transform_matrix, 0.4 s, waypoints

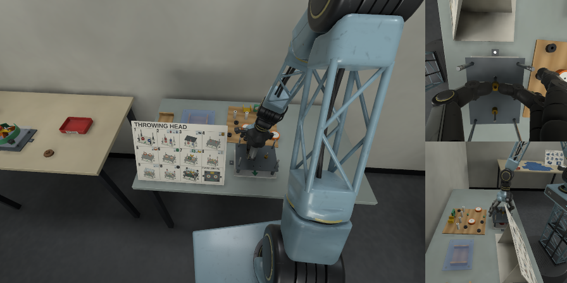R 546 -43 933, 6 15 -99, 97 -23 2, 9, tips 0 -19 158, 30 94 176, 0 14 159, -30 97 176. Base. Camera 15 193 1713, 61 -7 -79, -12 -99 0
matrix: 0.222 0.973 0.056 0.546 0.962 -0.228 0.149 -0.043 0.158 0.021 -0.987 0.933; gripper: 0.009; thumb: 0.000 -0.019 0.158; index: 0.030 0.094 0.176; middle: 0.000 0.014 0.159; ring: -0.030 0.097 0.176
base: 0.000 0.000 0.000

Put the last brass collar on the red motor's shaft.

matrix: 0.223 0.973 0.057 0.546 0.962 -0.229 0.149 -0.043 0.158 0.022 -0.987 0.926; gripper: 0.000; thumb: 0.000 -0.014 0.155; middle: 0.000 0.005 0.155; ring: -0.030 0.098 0.175
